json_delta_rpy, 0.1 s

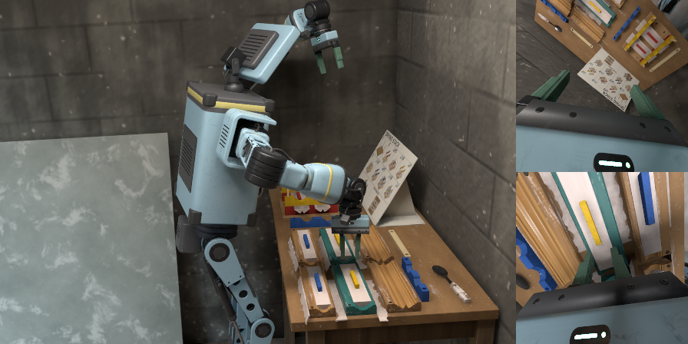R 223 -551 94, -7 -13 -99, -92 39 1, 32. L 383 -82 589, 14 -25 -96, -13 96 -27, 110. Base. Camera -462 -1904 877, 27 91 -32, 95 -30 -5

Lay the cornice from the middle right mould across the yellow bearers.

{"right": {"position": {"x": -2.7, "y": -13.2, "z": -2.0}, "rotation": {"roll": 0.1, "pitch": 0.0, "yaw": 2.2}}}
